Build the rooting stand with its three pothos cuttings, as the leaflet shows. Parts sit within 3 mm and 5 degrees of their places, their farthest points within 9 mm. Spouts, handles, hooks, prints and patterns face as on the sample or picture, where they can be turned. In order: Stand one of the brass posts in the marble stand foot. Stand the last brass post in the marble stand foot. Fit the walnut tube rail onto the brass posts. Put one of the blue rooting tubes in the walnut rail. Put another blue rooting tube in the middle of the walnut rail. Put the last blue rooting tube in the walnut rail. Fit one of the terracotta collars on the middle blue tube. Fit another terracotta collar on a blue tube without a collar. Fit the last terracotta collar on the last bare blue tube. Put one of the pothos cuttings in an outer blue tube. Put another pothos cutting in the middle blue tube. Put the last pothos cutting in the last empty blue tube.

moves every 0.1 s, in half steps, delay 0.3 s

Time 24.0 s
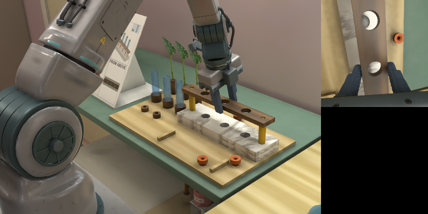C527 R539637505518597516574476563043e503517439

R499500498
R499498498
hold
hold
R499498498500500500516
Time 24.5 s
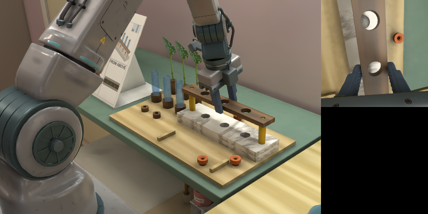C527 R539637505518597516574476563043e503517438

hold
hold
hold
hold
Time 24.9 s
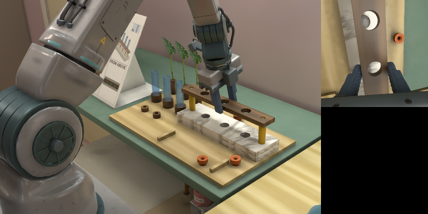C527 R538637505517597516574477563047e503517438

hold
R496482498500502500500
R490462497500506500500
R477452509500518503500
R464456525500534507500
R452468546501548509500
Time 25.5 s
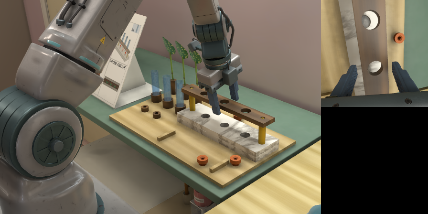C527 R538636504518597515574477563059e502516438

R444480556502558510482
R442490563504562512500
R445494564505562511500
R448498561507562510500
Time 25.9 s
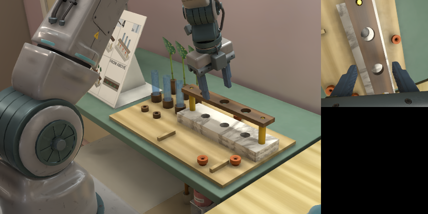C527 R530626510517598512589480541059e493513441

R448500561509562509500
R449500563511562509500
R450502565510562508500
R450502565510562508500
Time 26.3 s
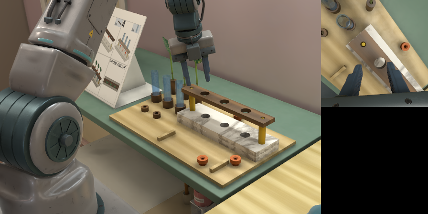C527 R520625522514599509599485503041e487516448

R448506566511562505500
R450508567512560504500
R451510566512556504500
R463512555510544500500
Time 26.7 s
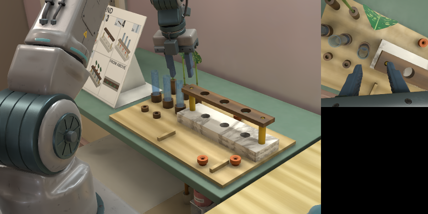C527 R510626535513599510591492460041e479521457

R473512538507530500500
R487508519504516499500
hold
R500500500
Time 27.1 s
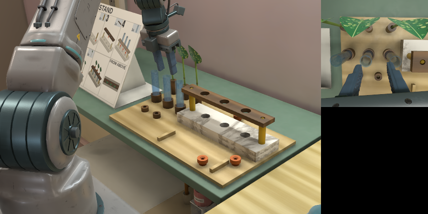C527 R500628548516598513570498428041e470528465

hold
R500502500500500500492
R504514502
R507528503
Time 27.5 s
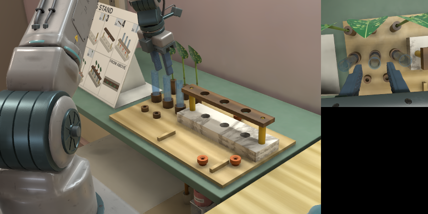C527 R498629551517598513564499423041e468530467

R507536503
R505534504
R502520503
hold
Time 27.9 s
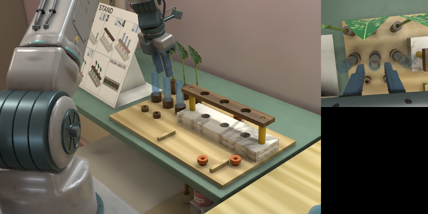C527 R499631551517598513564499423033e468532468

hold
hold
hold
R500500500500500500493
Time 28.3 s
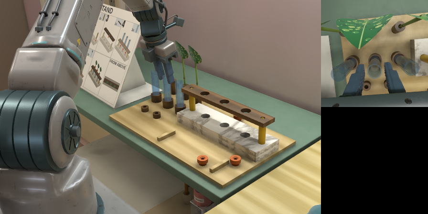C527 R499636551517598513564499423033e469535469

hold
R499500498500500500493
hold
R502500499500500500493
hold
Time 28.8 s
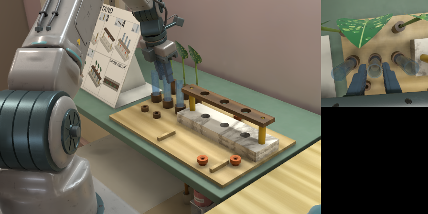C527 R499636552517598513564499423026e469535469

hold
hold
R500480500
R500456500
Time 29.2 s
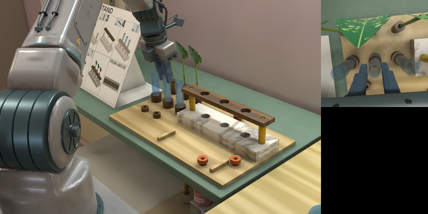C527 R500636551517598513564499423023e469535469

R500424497
R502406496
R507390493
R513388484
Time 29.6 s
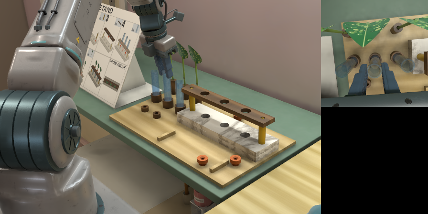C527 R500631551517598513564499423023e469533468

R524390471
R534400459498498501500
R548416444
R558436430500500500500
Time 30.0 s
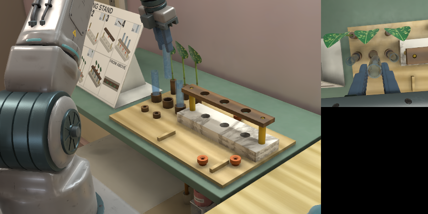C527 R501609549517598513564499423023e468523462

R569460417
R573480412
R574502411
R573514412
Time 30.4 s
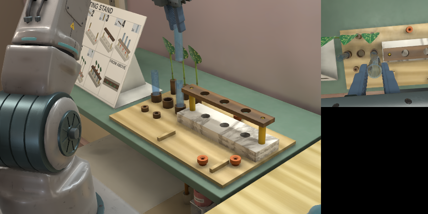C527 R513592535517598514564499424023e472509447

R573524412
R573530412
R572536415
R569542417
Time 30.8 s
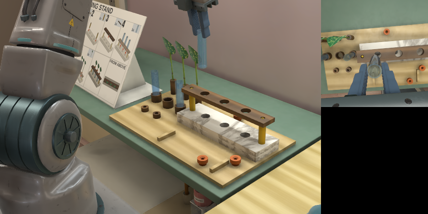C527 R528594517517598513564499424023e478503437

R565546422
R558548430
R544542447
R527532466
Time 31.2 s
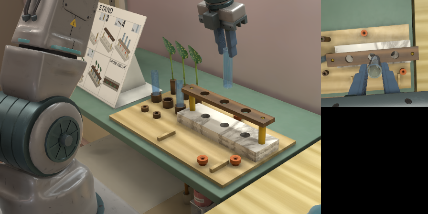C527 R543602500517598513565499424023e484502431

R513518484
hold
hold
hold
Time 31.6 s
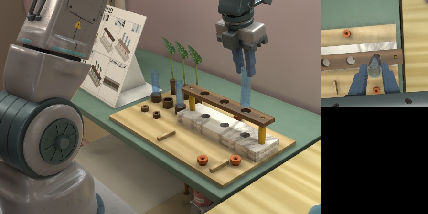C527 R549609491517598513565499424023e488503430

R500508503
R500516503501500502500
R498524501
R499530498
R500546500
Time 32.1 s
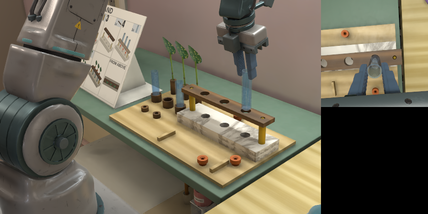C527 R549611492517598513565499424023e489503430

R500562500
R500566500
R499558498
R500542500
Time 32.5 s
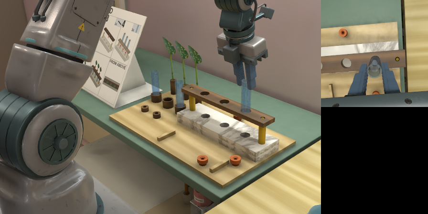C527 R549618492516598513565500424023e491506432

R500530500
R500522500
R499518498
R500510500
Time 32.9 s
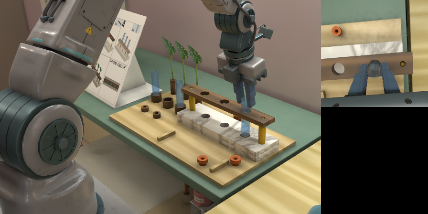C527 R549629492516598513565500424023e495510437

hold
hold
R500502500500500500518
hold
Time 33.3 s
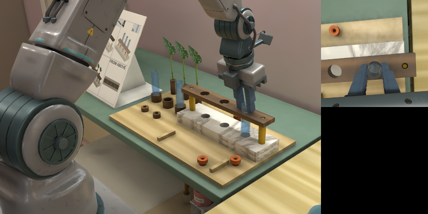C527 R549632492516598514565500424023e496512438

hold
hold
hold
hold
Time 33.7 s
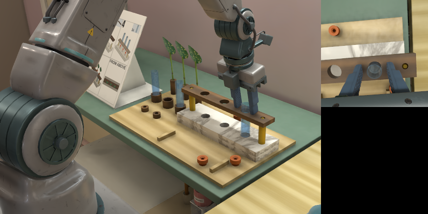C527 R549633492516598514565500424041e496512438

R496480498
R490462497
R476452512
R460458533
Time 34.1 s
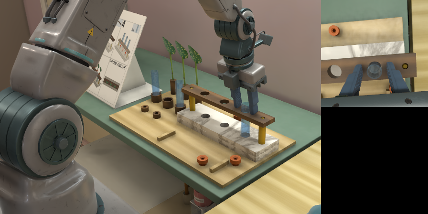C527 R549632492516598513565500424041e496512438

R442472560
R431484576
R425494585
R425498587
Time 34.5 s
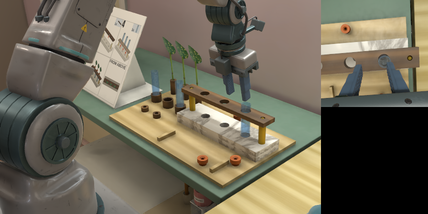C527 R543624496516598514565500424041e491508437

R426502589
R426504589
R427506591
R426506589
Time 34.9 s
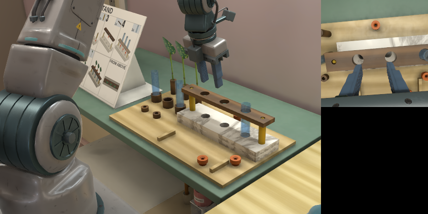C527 R528622513516598514565500424041e482510445

R427508588500500500500
R429508590
R429510590
R429512590500500500500
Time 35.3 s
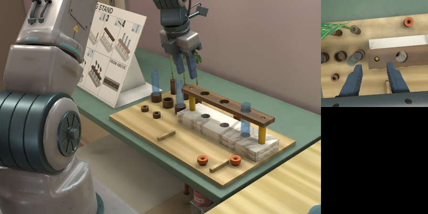C527 R513623532517598513564500424041e474516455

R432514587
R437514581
R452516563
R468514542
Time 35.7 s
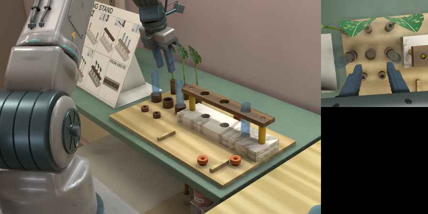C527 R498626550517598513564499423041e467527465

R488508521
hold
R500500500
hold
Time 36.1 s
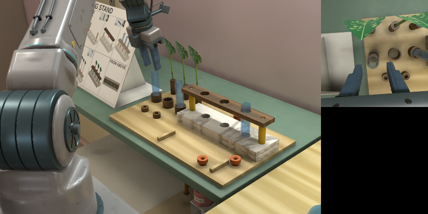C527 R489629562517598513564499424041e462540473

R500502500500500500492
R503514500
R506528501
R507536503
R505532504
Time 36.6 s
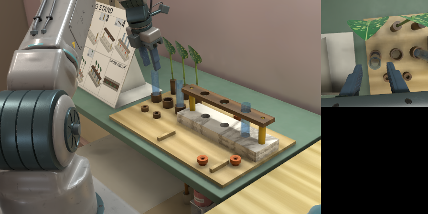C527 R489629562517598513564499424034e462540473

R504520502
hold
hold
hold
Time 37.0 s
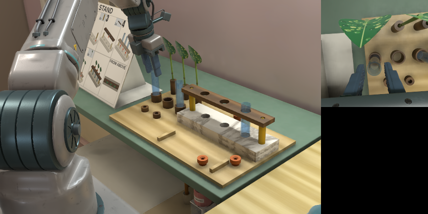C527 R490636563517598513565499424033e463545475

R500500500500500500493
hold
hold
R500500500500500500493
hold
